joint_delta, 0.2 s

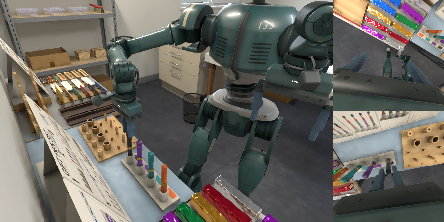R joints 65 49 -72 106 -106 93 -111, 440 -221 931, 0 0 -100, -26 -96 0, 24. L joints 107 54 -91 121 -75 96 -112, 371 200 1101, 0 0 -100, 0 -100 0, 110. Torso joints 439. Base. Camera 837 224 1355, -70 -51 -51, -60 80 2

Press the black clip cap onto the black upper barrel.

R500501500501500500500504 B500500500
